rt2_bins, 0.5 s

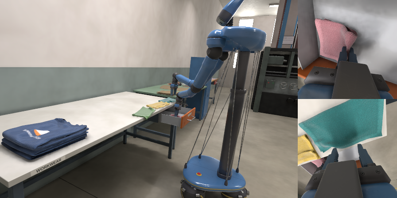R 580 -317 895, 4 0 -100, -19 -98 -1, 60. L 431 -64 713, 0 27 -96, 0 -96 -27, 9. Base. Camera -183 1731 1266, 46 -86 -20, -87 -48 7

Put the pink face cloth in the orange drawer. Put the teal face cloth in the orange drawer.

0 167 127 120 128 135 155 93 129 115 120 128 128 128 242 128 128 128
